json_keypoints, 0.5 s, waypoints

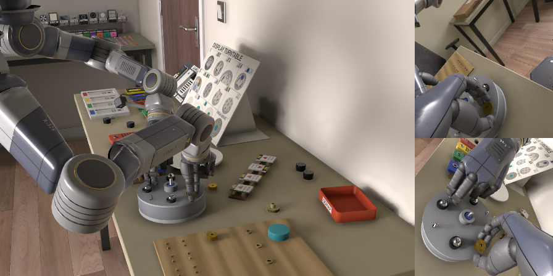R 468 -46 65, 0 -1 -100, 20 98 0, 26, tips 15 26 124, 23 68 126, 6 67 126, -10 43 56, -22 41 51. L 385 57 64, 0 0 -100, 20 98 0, 24, tips 16 -27 124, 23 -66 125, 7 -66 125, -10 -43 56, -22 -41 51. Base. Camera 345 -1062 596, 15 92 -36, 99 -17 -2
{"right": {"points": [467.8, -45.8, 184.5, 463.4, -69.1, 64.6, 472.7, -23.9, 64.4], "thumb": [15.2, 26.4, 124.2], "index": [23.1, 67.9, 125.5], "middle": [6.0, 67.2, 125.6], "ring": [-9.6, 42.8, 56.4], "little": [-22.2, 41.3, 51.4]}, "left": {"points": [384.4, 56.3, 184.4, 388.9, 78.6, 64.4, 380.2, 35.1, 64.3], "thumb": [15.7, -26.6, 124.3], "index": [23.2, -66.3, 125.1], "middle": [6.7, -65.6, 125.1], "ring": [-9.7, -43.4, 55.7], "little": [-21.9, -41.4, 51.0]}, "base": [0.0, 0.0, 0.000]}

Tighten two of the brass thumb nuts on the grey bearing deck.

{"right": {"points": [467.9, -44.2, 185.3, 481.4, -63.9, 65.3, 453.9, -25.4, 65.3], "thumb": [15.4, 26.1, 124.3], "index": [23.4, 67.9, 125.5], "middle": [6.0, 67.4, 125.6], "ring": [-9.6, 40.9, 62.6], "little": [-21.7, 40.4, 56.3]}, "left": {"points": [383.0, 57.4, 183.3, 369.1, 76.8, 63.4, 395.7, 38.7, 63.1], "index": [23.4, -67.3, 125.1], "middle": [6.7, -67.6, 125.1], "ring": [-9.7, -41.9, 59.9], "little": [-21.9, -40.4, 54.0]}}
